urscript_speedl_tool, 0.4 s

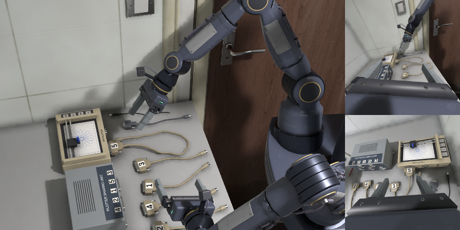R -91 1316 1275, -57 75 -34, -33 17 93, 76. L 39 1238 954, -32 17 93, 91 32 25, 110. Camera 1468, 1 71 70, 100 -2 0

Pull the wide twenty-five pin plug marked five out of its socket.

speedl(in_tool([-0.017, 0.037, 0.148, -0.43, -0.10, -0.06]), a=5) # right
rq_move(79) # right
speedl(in_tool([0.000, 0.000, -0.001, 0.00, 0.00, 0.00]), a=5) # left
rq_move(0) # left
